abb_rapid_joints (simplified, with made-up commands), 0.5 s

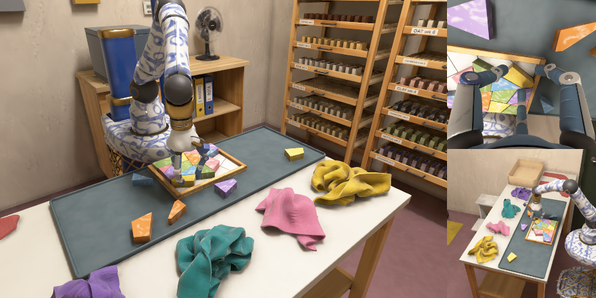R joints -21 30 -41 105 24 54 81, 496 -78 70, 0 1 -100, -36 -93 -1, 52, tips 0 -34 146, 29 17 147, -30 18 146. Torso joints 495. Base. Camera 1124 -415 531, -70 53 -48, 60 80 -1
MoveAbsJ [-21.1,29.5,-40.6,105.3,24.0,54.2,81.0], v10, fine, tool0;
g_MoveTo 52.2;
Set_thumb [0.0,-33.8,146.5];
Set_index [29.2,17.5,146.9];
Set_middle [-29.6,17.7,146.5];
Set_torso [495.1];
Set_base [0.0,0.0,0.0];

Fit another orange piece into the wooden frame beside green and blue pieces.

MoveAbsJ [-2.8,39.3,-28.0,86.3,20.7,59.2,37.8], v200, fine, tool0;
g_MoveTo 53.5;
Set_thumb [0.0,-34.2,146.4];
Set_index [30.6,18.3,146.8];
Set_middle [-30.2,17.2,146.5];
Set_base [-0.1,-0.1,0.0];
